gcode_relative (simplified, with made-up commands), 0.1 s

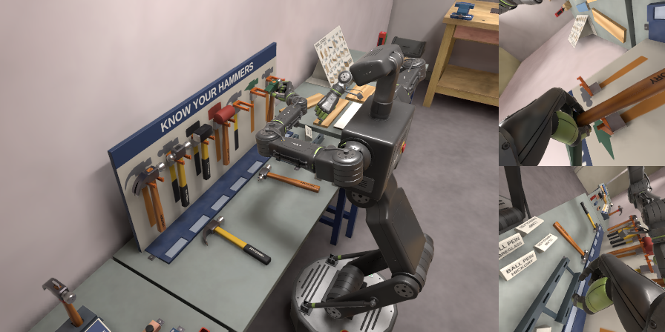R 356 -375 200, 35 0 -94, 0 100 0, 17, tips 15 25 124, 16 69 125, 6 44 75, -10 40 66, -21 39 60. L 563 -248 361, 100 -4 -7, 4 100 0, 8, tips 16 -31 124, 17 -63 125, 7 -46 63, -10 -43 56, -22 -42 51. Base. Camera -203 1145 1186, 43 -66 -62, -85 -53 -2

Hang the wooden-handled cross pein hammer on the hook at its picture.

T1 G91 G1 X0.0 Y0.0 Z0.0 A0.0 B0.0 C0.0 S16.5
T2 G91 G1 X8.9 Y-0.6 Z0.4 A-0.1 B0.6 C-0.2 S0.0
